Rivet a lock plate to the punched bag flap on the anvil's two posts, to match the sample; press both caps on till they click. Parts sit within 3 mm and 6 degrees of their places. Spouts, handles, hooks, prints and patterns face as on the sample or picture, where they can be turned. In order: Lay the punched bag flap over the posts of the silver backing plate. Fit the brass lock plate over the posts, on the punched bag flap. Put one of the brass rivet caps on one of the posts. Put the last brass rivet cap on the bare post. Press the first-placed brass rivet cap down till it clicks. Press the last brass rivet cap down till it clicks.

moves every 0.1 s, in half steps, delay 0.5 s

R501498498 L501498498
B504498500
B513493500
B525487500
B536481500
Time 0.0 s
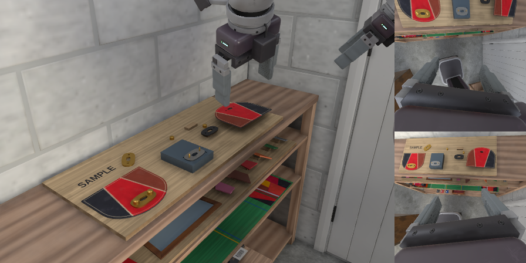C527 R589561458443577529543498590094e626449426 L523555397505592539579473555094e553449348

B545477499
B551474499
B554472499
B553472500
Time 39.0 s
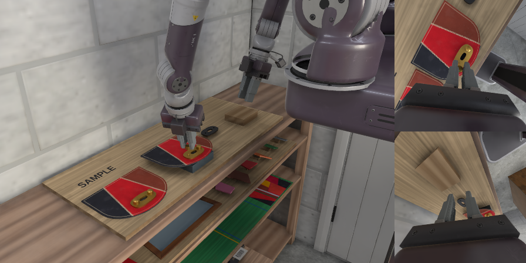C527 R541610514472595482549498413027e574493498 L495614451511593535595501470014e511499411

L503518510
L503516510497502501500
L502514505
L500510500
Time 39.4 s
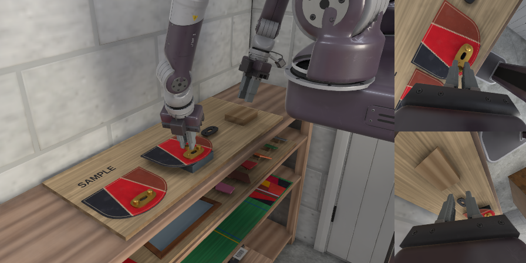C527 R541610513472595482549498413027e574493498 L495614451511593535595501470014e511499411

L499506497
L501504496
L501504496
L501504498
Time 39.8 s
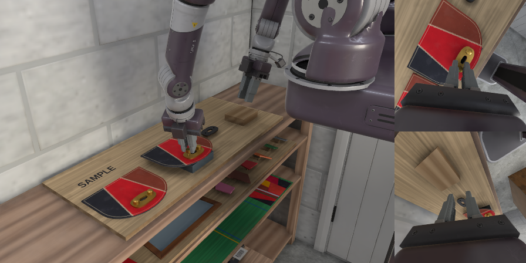C527 R541610513472595482549498413027e574493498 L495619454511593534595500469014e511502414

L501502498
hold
hold
L501498498
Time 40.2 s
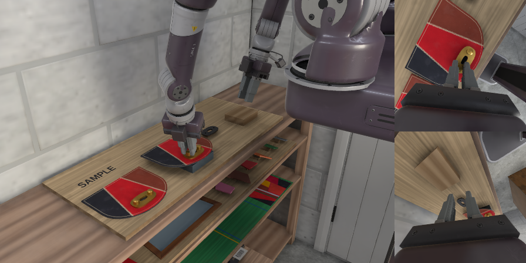C527 R541610513472595482549498413027e574493498 L495620453511593534595500469014e510504414

hold
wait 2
L501498498500500500510
L501500498500500500507
hold
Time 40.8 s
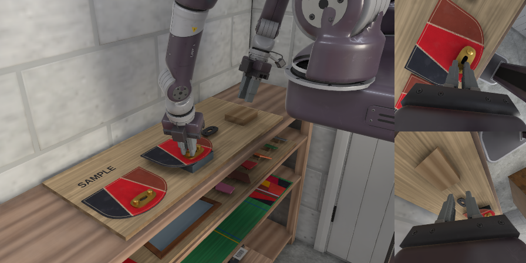C527 R541610513472595482549498413027e574493498 L495620453511593534595500469014e510505414

L503494499
L502488501
L503486503
L502488505
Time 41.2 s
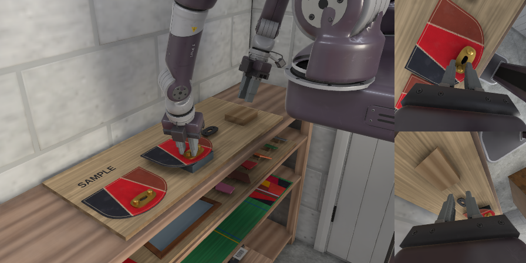C527 R541610513472595482549498413027e574493498 L495620453511594534595500469024e510504414

L503490503
hold
hold
L501500498502500501479
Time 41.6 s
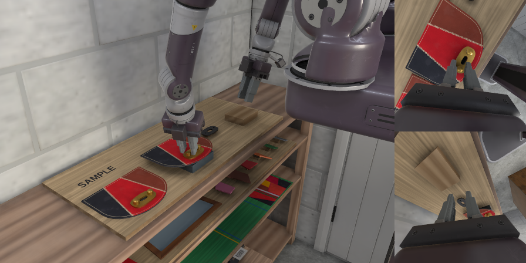C527 R541610513472595482549498413027e574493498 L495619454511594534595500469021e511504414

hold
L501498498
hold
hold
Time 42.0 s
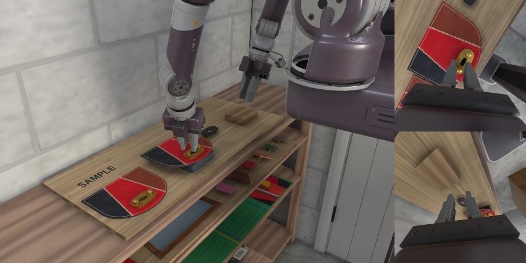C527 R541610513472595482549498413027e574493498 L495618455511594534595500469021e511502415

L501502498
L501508498
L501514498
L503520499
L502524501
